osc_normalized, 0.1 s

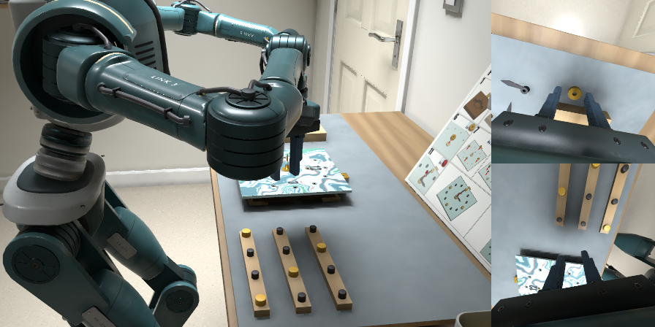R 370 -161 119, 1 1 -100, -92 -40 -1, 31. L 468 390 36, 0 1 -100, 100 1 0, 43. Base. Camera 218 -958 498, 9 91 -41, 99 -10 0

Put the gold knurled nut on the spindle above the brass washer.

[-0.022, -0.103, 0.003, 0.004, -0.002, 0.303, 0.44, -0.001, 0.001, 0.002, 0.000, 0.000, 0.000, 0.28, 0.000, 0.000, 0.000]
